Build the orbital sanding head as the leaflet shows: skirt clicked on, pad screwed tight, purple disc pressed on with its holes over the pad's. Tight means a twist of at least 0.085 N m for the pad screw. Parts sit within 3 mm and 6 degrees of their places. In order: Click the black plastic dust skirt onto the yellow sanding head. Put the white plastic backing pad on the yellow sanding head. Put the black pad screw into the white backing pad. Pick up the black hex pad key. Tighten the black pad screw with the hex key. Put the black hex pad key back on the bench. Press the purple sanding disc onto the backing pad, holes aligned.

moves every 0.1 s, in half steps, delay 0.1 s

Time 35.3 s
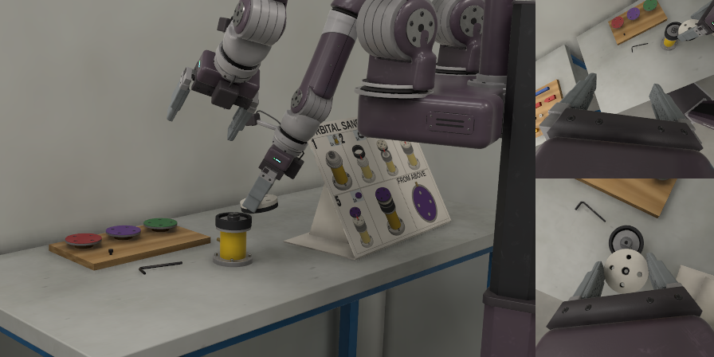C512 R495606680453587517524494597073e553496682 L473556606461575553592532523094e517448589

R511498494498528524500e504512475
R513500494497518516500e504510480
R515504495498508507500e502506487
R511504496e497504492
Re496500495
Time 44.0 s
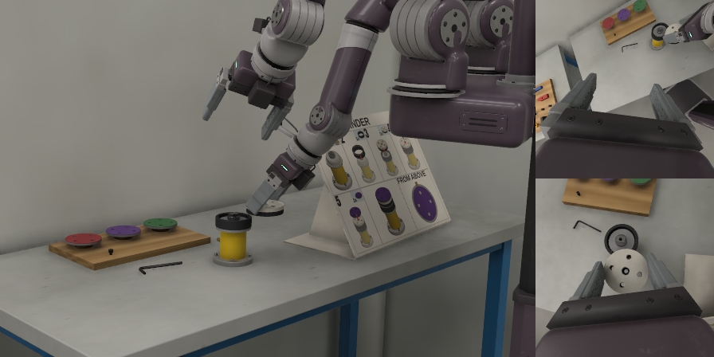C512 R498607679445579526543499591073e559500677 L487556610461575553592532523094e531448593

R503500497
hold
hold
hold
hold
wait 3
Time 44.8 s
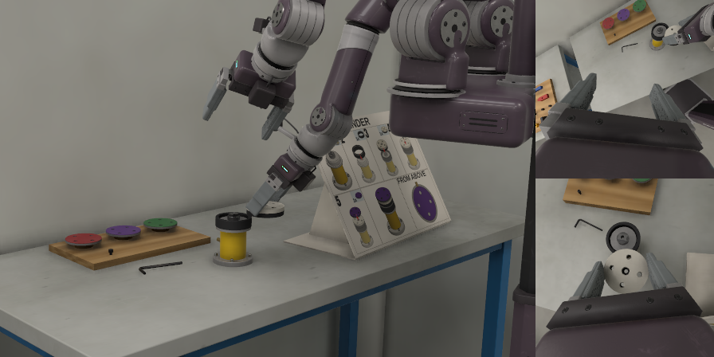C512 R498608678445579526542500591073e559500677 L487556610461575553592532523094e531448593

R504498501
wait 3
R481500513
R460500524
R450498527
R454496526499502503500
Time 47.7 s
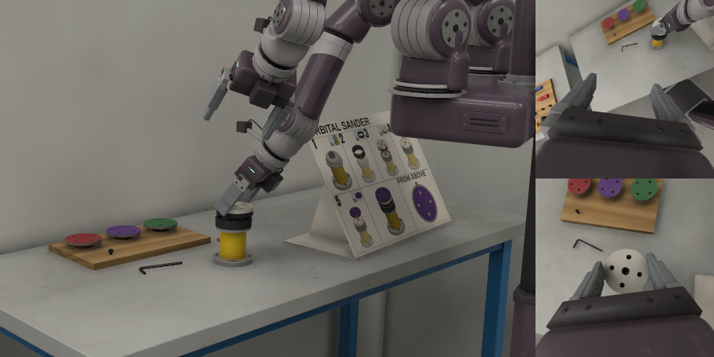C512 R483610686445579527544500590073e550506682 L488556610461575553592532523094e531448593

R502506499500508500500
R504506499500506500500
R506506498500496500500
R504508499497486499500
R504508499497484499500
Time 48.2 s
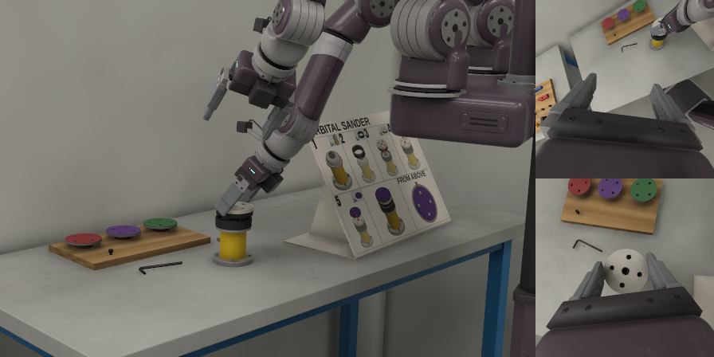C512 R483610686444578528544500590073e550507681 L487556610461575553592532523094e531448593

R503508503499504498500
R504508505499526498500
R503508503499516498500
R503510501500494500500
R503510501499488498500
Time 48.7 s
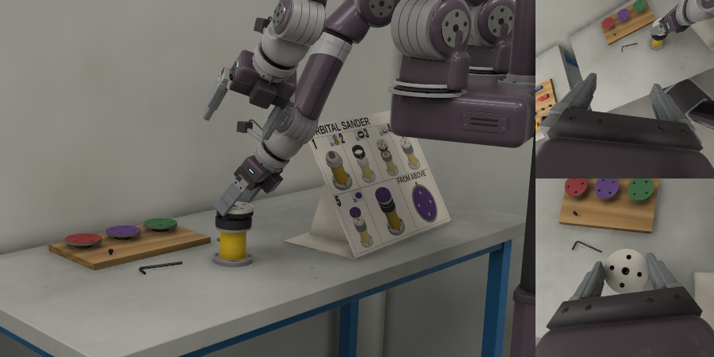C512 R483610686446579530548500588073e549506681 L488556610461575553592532523094e531448593

R503510501499494498500
hold
hold
hold
hold
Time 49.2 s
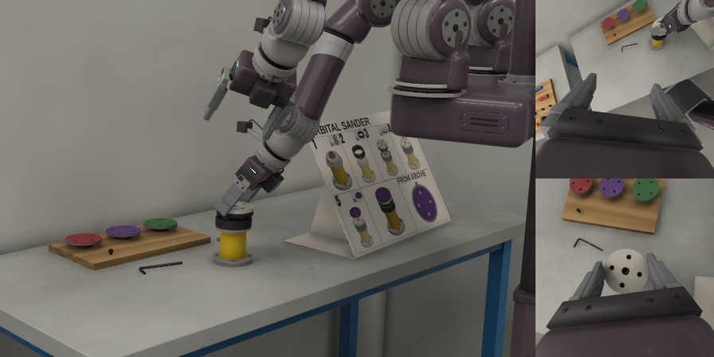C512 R483610686444578527543500590073e550507682 L488556610461575553592532523094e531448593

R497492505499492498500
R491478510499480498500
R474472517498456501500
R468482525498438501500
R473490528500440500500
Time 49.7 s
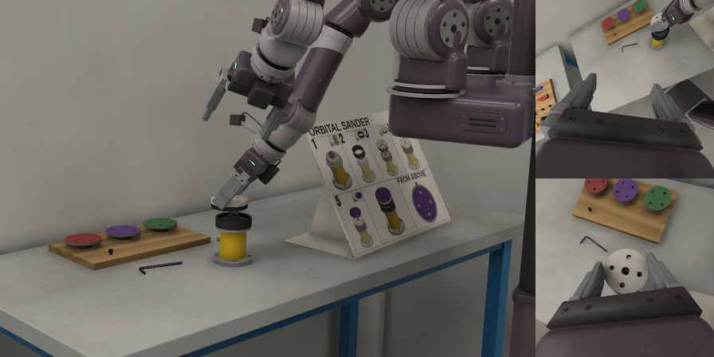C512 R479607688440579514523500597073e552504687 L487556610461575553592532523094e531448593

R479496526500450500500
R483498525500454500500e549566545 Le499500496
R489500525500454500500e531554542 Le497500497
R496496525498448501500e506530542
R503498527499446503500e490516546
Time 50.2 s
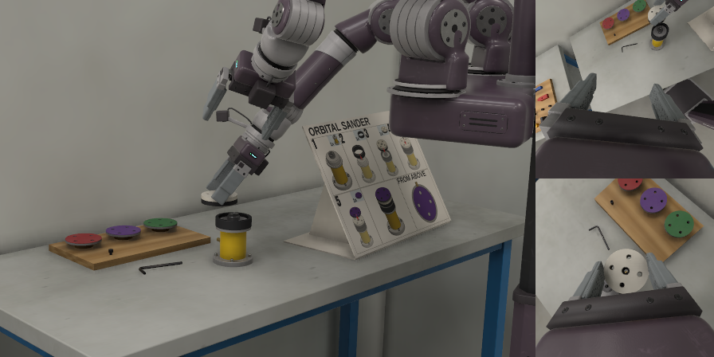C512 R473607694441579486477500597073e561516701 L487556610461575553592532523094e531448593

R519500525498440501500e484506547
R544502517498430501500e480494549
R562502509498426501500e479490545
R565502504498428501500e475486540
R557502500499440498500e470488531 Le500502500
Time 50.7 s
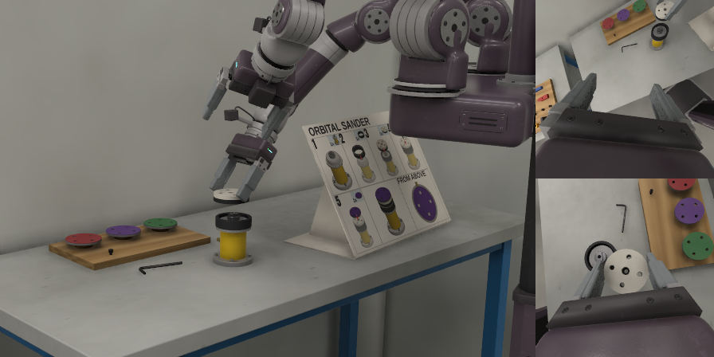C512 R482607699457578455427500568073e558516713 L487556610461575553592532523094e531448593

R546502499499454498500
R536502501499468498500
R528500501
R522500501
hold
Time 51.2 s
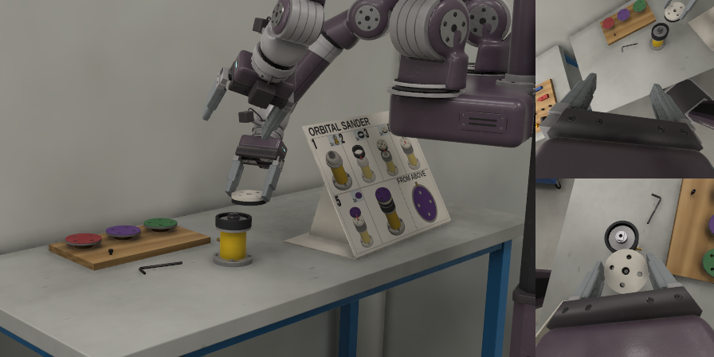C512 R491607699473578444410500543073e554515718 L487556610461575553592532523094e531448593

R504498501500498500500
hold
R503498501
hold
hold
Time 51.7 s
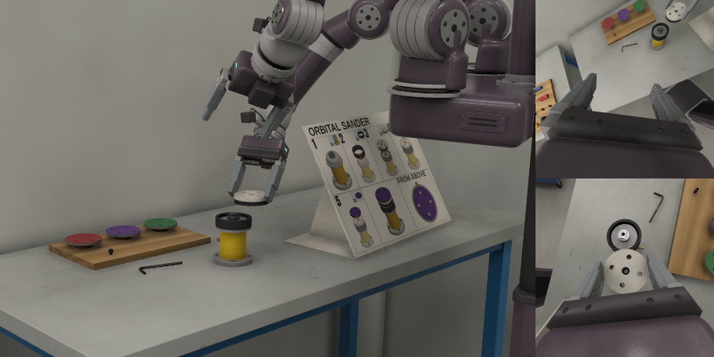C512 R492608699474578444409501542073e555514718 L487556610461575553592532523094e531448593

hold
R491498480
R477498457500502500500
R472496448
R475496451
R480496458
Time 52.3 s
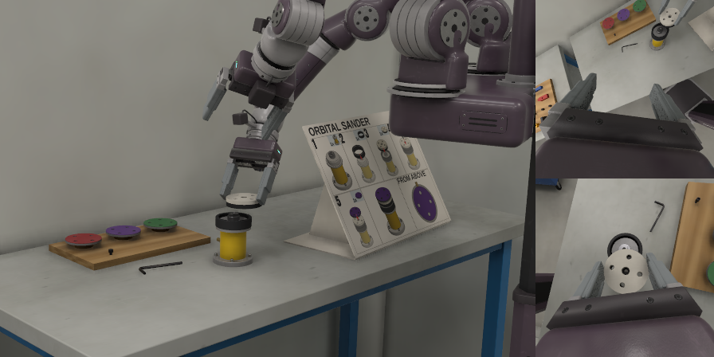C512 R487607690474579444410501543073e552515714 L487556610461575553592532523094e531448593

R485498467501502502500
R490498478
R494496483
R496500487
R497506492
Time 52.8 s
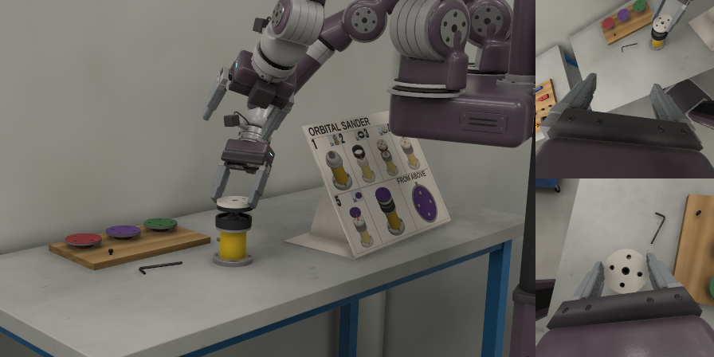C512 R483607683473579444410500544073e550516709 L487556610461575553592532523094e531448593

R499514498
R502516499
R503512501
R504506501e494502500
Re494500500
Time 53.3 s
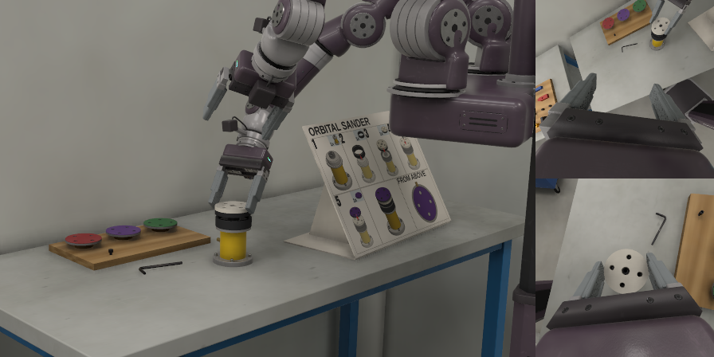C512 R483610682473578444410500544073e549518709 L488556610461575553592532523094e531448593

hold
hold
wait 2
R505506503
R503506503500496500500
R503506501
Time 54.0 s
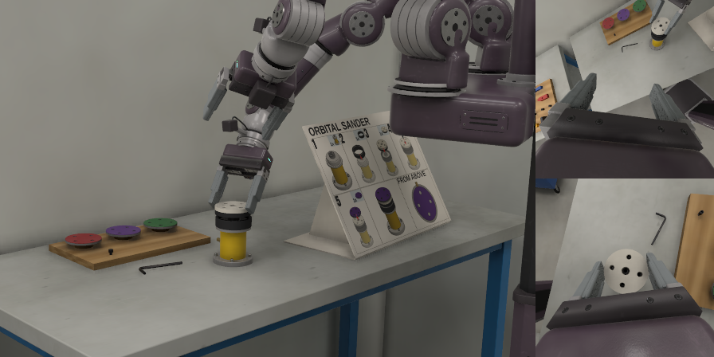C512 R483610682473578444410500544073e549518709 L488556610461575553592532523094e531448592

R500506500502502499500
R499504498502510499500
R503504497500502500500
R507504496500492500500
R508504497500498500500
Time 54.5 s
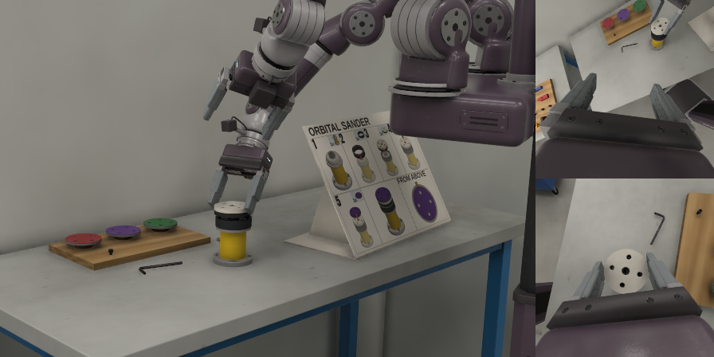C512 R482610682472578444411500545073e548517709 L488556610461575553592532523094e531448592

R508504499500508500500
R509504503500506500500
R509506503501496497500
R507506502501486497500
R504508501500484500500
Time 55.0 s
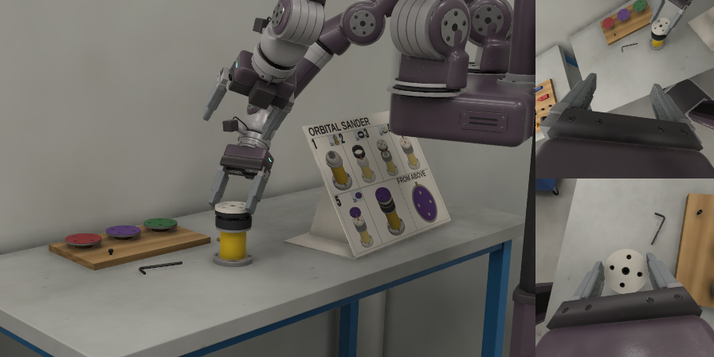C512 R483610682472578444411500545073e549517709 L488556610461575553592532523094e531448592

R503506501500504500500
R501506502502526499500
R503506501502516499500
R506506500502496499500
R506506500500488500500
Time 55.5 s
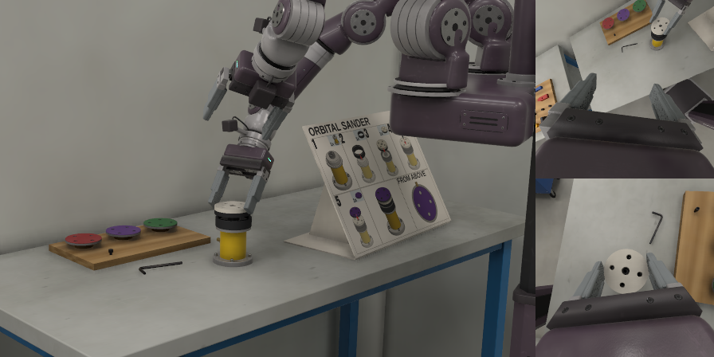C512 R482610682470578445413500548073e549517709 L488556610461575553592532523094e531448592

R506506500
hold
hold
R508490506
R511476513
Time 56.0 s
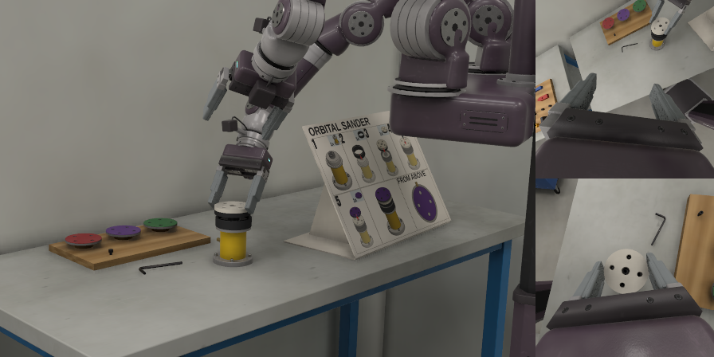C512 R483610682473578444410500544073e548517709 L488556610461575553592532523094e531448592

R517472532
R529484547502498499500
R530494551
R527500548
R521504537
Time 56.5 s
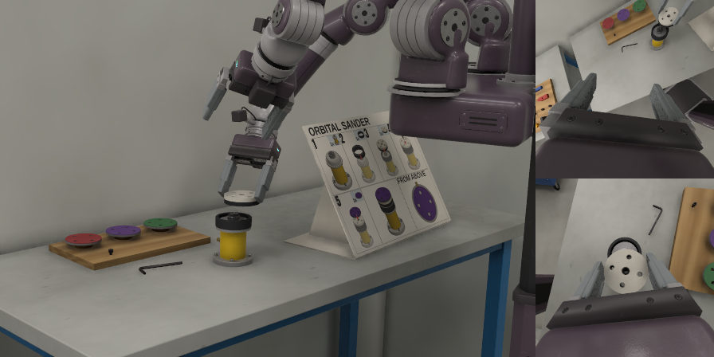C512 R488606692473579445410500543073e551512713 L488556610461575553592532523094e531448592

R516502528
R511500521
R511500520
hold
R506498504
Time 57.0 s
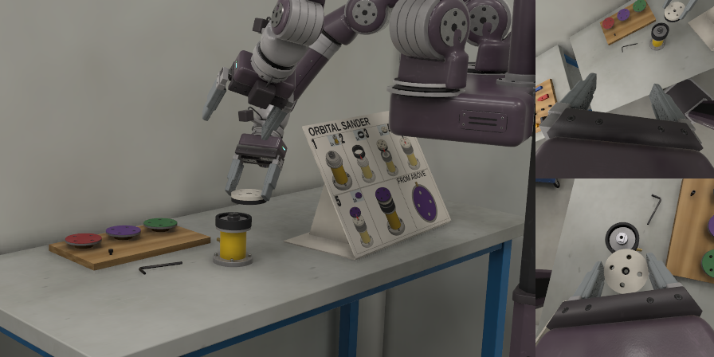C512 R491607698473579445410500543073e553512718 L487556610461575553592532523094e531448592

hold
hold
R503498501500498500500
hold
R503498501500500500500
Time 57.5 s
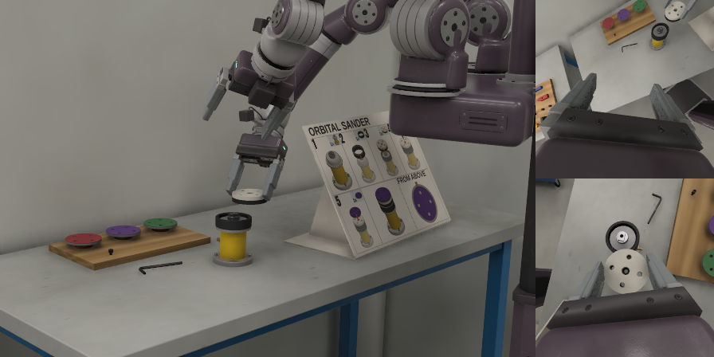C512 R491607698474579445409500542073e553512718 L487556610461575553592532523094e531448592

hold
hold
R490498478
R481498456500502500500
R478498446
R479498450
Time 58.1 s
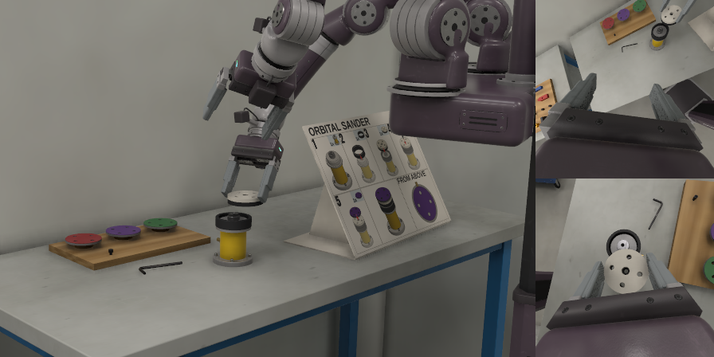C512 R488607693474579445410500543073e551512715 L487556610461575553592532523094e531448592

R482498458
R485498469499502503500
R490498478
R494498483
R496502489
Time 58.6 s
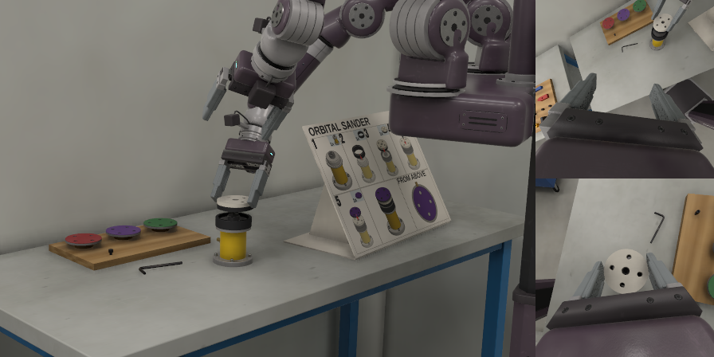C512 R483607683473579445410500544073e549513710 L487556610461575553592532523094e531448592

R500508494
R501516497
R503518501
R503512501
hold
